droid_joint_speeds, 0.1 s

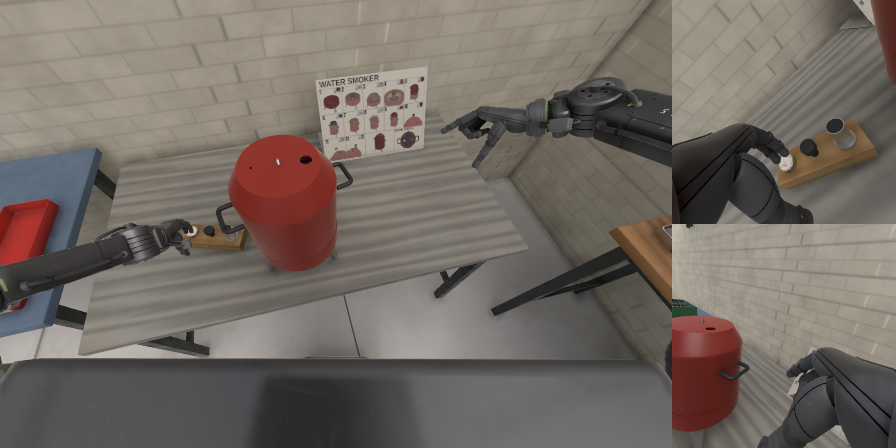R joints 98 64 -116 83 -21 45 134, 544 -257 422, -17 55 -82, 80 57 21, 59, tips 13 -9 104, 13 88 104, 5 36 62, -8 34 55, -18 32 50. L joints 40 70 -84 92 17 -31 82, 460 413 151, 0 -1 -100, -97 -23 0, 59, tips 13 -4 104, 20 -75 106, 5 -76 105, -8 -34 55, -18 -33 50. Torso joints 862. Base. Head 0 59. Camera 121 0 816, 51 0 -86, 0 -100 0

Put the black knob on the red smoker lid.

[0.00, 0.01, 0.00, 0.01, 0.00, 0.00, 0.00, 0.27, 0.000, 0.000, 0.000, 0.000, 0.000, 0.000, 0.000, 0.000, 0.000, 0.000, 0.000, 0.000, 0.000, 0.000, 0.000, 0.25, -0.64, -0.11, -0.96, 0.50, 0.14, -0.49, 0.34, -0.001, -0.011, -0.001, 0.000, -0.012, 0.002, 0.000, 0.000, 0.000, 0.000, 0.000, 0.000, 0.000, 0.000, 0.000, 0.000, 0.000, 0.000, 0.00, 0.00, 0.00]
